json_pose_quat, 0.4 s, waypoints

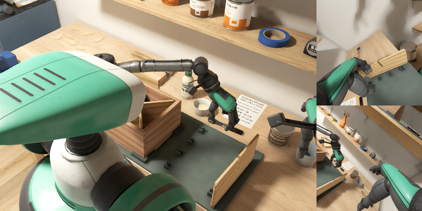R 414 -284 514, 28 18 -94, 82 46 33, 96, tips 15 -12 123, 21 106 124, 4 106 125, -13 107 122, -28 104 102. L 520 15 246, -3 -1 -100, -30 96 0, 38, tips 15 -20 125, 24 -73 125, 6 -74 126, -10 -40 66, -21 -39 59. Base. Camera -193 -459 1062, 50 56 -66, 75 -67 0
{"right": {"position": [0.414, -0.284, 0.514], "rotation": [0.080, 0.497, 0.851, 0.150], "gripper": 0.096, "thumb": [0.015, -0.012, 0.123], "index": [0.021, 0.106, 0.124], "middle": [0.004, 0.106, 0.125], "ring": [-0.013, 0.107, 0.122], "little": [-0.028, 0.104, 0.102]}, "left": {"position": [0.520, 0.015, 0.246], "rotation": [0.014, 0.150, -0.989, 0.004], "gripper": 0.038, "thumb": [0.015, -0.020, 0.125], "index": [0.024, -0.073, 0.125], "middle": [0.006, -0.074, 0.126], "ring": [-0.010, -0.040, 0.066], "little": [-0.021, -0.039, 0.059]}, "base": [0.000, 0.000, 0.000]}

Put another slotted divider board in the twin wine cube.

{"right": {"position": [0.414, -0.284, 0.513], "rotation": [0.079, 0.497, 0.851, 0.150]}, "left": {"position": [0.538, -0.077, 0.213], "rotation": [0.004, 0.069, -0.998, 0.000], "thumb": [0.015, -0.021, 0.125], "middle": [0.006, -0.074, 0.125], "little": [-0.021, -0.039, 0.060]}}
